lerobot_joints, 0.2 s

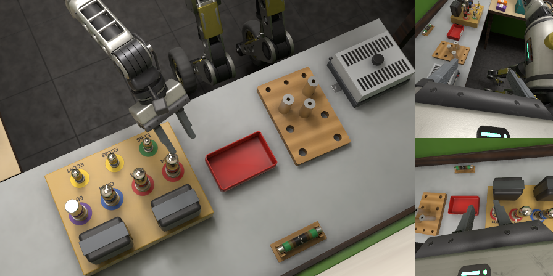R joints 109 78 -96 91 -84 60 -3, 541 -426 1021, 66 19 -73, 27 -96 0, 43. L joints 62 61 -3 131 -49 89 -6, 258 157 1147, 13 -80 -59, -99 -10 -8, 110. Torso joints 330. Base. Camera 857 -545 1989, -29 17 -94, 41 91 4
{"right_j1.pos": 108.9, "right_j2.pos": 78.2, "right_j3.pos": -95.7, "right_j4.pos": 91.0, "right_j5.pos": -83.7, "right_j6.pos": 59.6, "right_j7.pos": -3.1, "right_grip.pos": 39, "left_j1.pos": 62.2, "left_j2.pos": 60.9, "left_j3.pos": -3.3, "left_j4.pos": 131.0, "left_j5.pos": -48.9, "left_j6.pos": 89.1, "left_j7.pos": -6.3, "left_grip.pos": 100, "t1.pos": 329.8, "forward.pos": 0.0, "left.pos": 0.0, "turn_left.pos": 0.0}

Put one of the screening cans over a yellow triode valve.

{"right_j1.pos": 113.2, "right_j2.pos": 75.6, "right_j3.pos": -97.3, "right_j4.pos": 98.3, "right_j5.pos": -88.2, "right_j6.pos": 61.4, "right_j7.pos": 8.7, "right_grip.pos": 36, "left_j1.pos": 61.9, "left_j2.pos": 60.9, "left_j3.pos": -3.2, "left_j4.pos": 131.1, "left_j5.pos": -48.9, "left_j6.pos": 89.0, "left_j7.pos": -6.4, "left_grip.pos": 100, "t1.pos": 330.5, "forward.pos": -0.1, "left.pos": 0.0, "turn_left.pos": 0.0}
